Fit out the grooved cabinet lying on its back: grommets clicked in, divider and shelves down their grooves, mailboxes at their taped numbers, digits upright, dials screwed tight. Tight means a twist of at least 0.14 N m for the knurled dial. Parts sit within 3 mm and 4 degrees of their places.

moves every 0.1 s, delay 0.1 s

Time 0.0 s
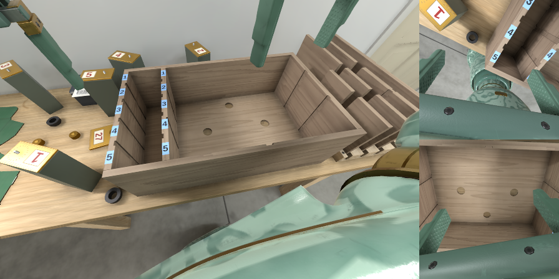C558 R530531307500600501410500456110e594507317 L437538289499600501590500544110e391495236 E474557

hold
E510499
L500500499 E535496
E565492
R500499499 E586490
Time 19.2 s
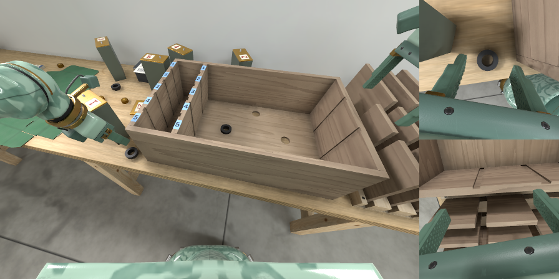C555 R596558314500600500505500600110e633527257 L433591314517595527585500447058e367535255 E500554

hold
hold
hold
hold
L500512499500500500504
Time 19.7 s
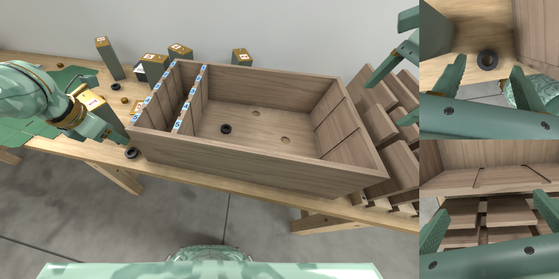C555 R596558314500600500505500600110e633527257 L433591314517595527585500447058e367534255 E500554

L500525498
L500531497
L501530497
L501526497
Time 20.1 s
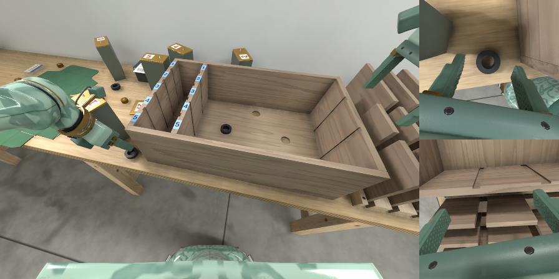C555 R596558314500600500505500600110e633527257 L433600314517595526585500447062e367536255 E500554

L500521498
L500518499
L500515499
L500508500
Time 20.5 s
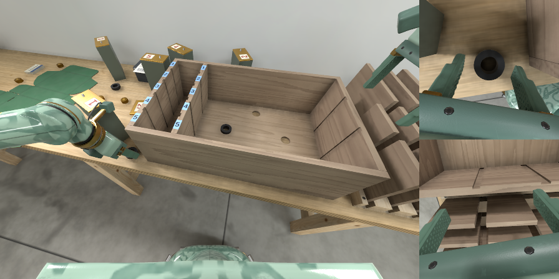C555 R596558314500600500505500600110e633527257 L433611313517595526585500447062e368540257 E500554

L500502500
hold
hold
L500500499500500500460
L500500499500500500460
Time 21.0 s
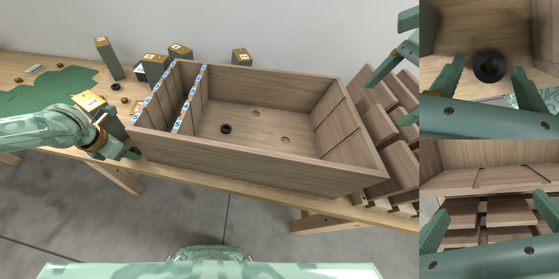C555 R596558314500600500505500600110e633527257 L433612313517595527585500447062e368541257 E500554

L500499499500500500460
L500499500500500500460
hold
hold
L500491499
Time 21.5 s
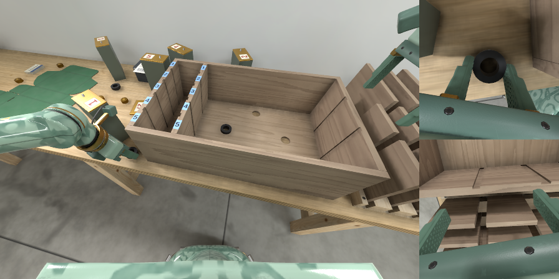C555 R596558314500600500505500600110e633527257 L433612313517595526585500447040e368541257 E500554

L500476499
L500461500
L500451500
L500446500
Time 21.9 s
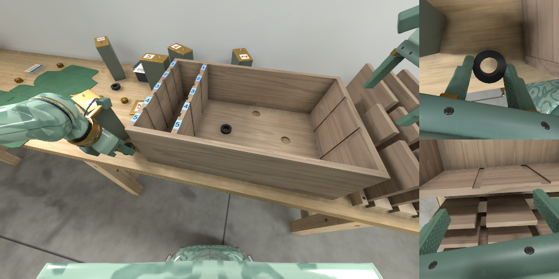C555 R596558314500600500505500600110e633527257 L433603313517595527585500447040e367538255 E500554

L500443499e500479497
L500443499
L500443500
L501448500
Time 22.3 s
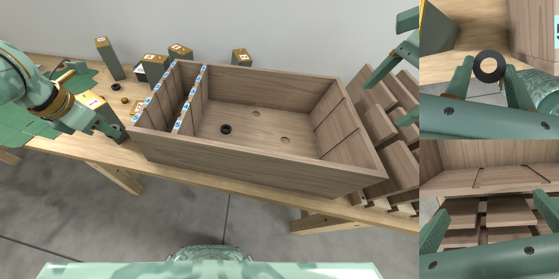C555 R596558314500600500505500600110e633527257 L433580313517595527585500447040e367531254 E500554

L501454500
L500467499
L500484500
hold
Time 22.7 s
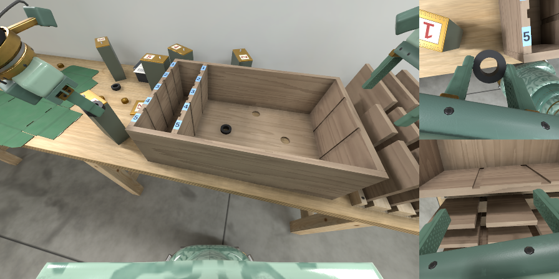C555 R596558314500600500505500600110e633527257 L433560313517595527585500447040e369524255 E500554

hold
L500500499
hold
hold
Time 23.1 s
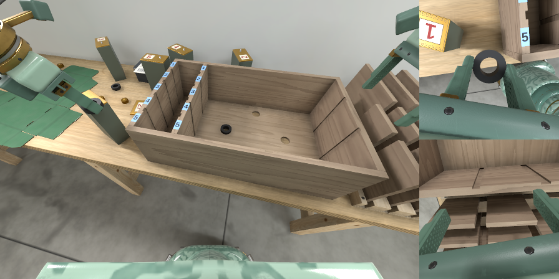C555 R596558314500600500505500600110e633527257 L433560313517595527585500447040e369524255 E500554

hold
L500500499
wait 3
B501501497
B504504490
L500500500 B509508479
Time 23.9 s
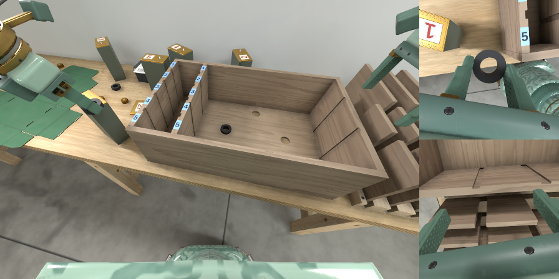C555 R596558314500600500505500600110e633527256 L433560313517595527585500447040e368524256 E500554

B514512468
B518515459
B522517451
B524519446
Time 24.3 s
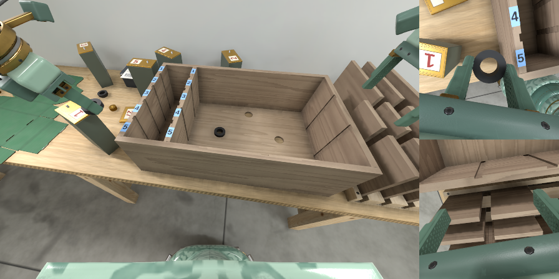C555 R596558314500600500505500600110e633527257 L433560313517595527585500447040e369524255 E500554

B525520443
B525520442
B525520444
B523518448
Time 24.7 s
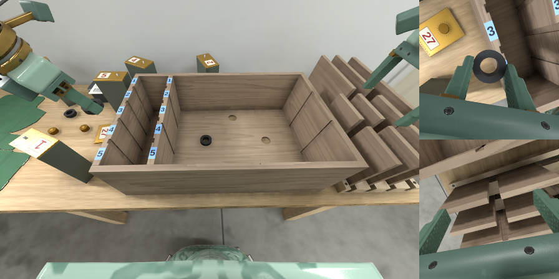C555 R596558314500600500505500600110e633527257 L433560313517595526585500447040e369524255 E500554

B520516454
B516513463
B512510473
B507506483
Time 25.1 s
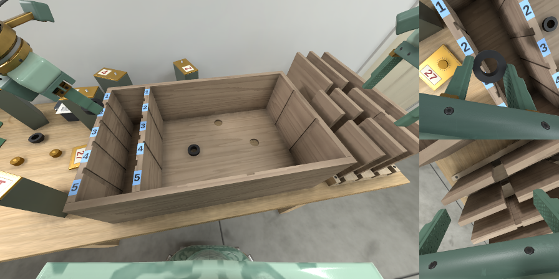C555 R596558314500600500505500600110e633527256 L433560313517595526585500447040e369524255 E500554

hold
hold
hold
hold
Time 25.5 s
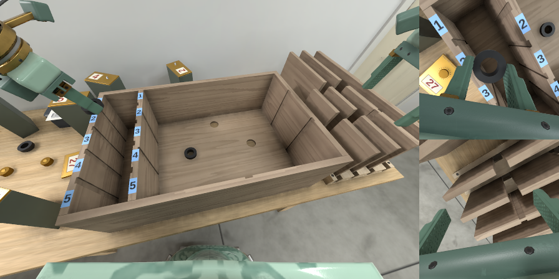C555 R596558314500600500505500600110e633527257 L433560313517595527585500447040e369524255 E500554

hold
hold
L511502504500497500500
L523505511500494500500
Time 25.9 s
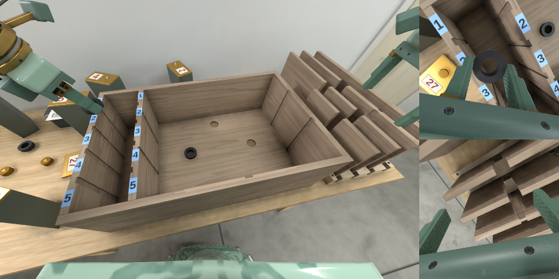C555 R596558314500600500505500600110e633527257 L433560313517595527585500447040e369524255 E500554

L534508517500492500500
L541509519500491500500
L545510520501490500500
L546510520501489499500
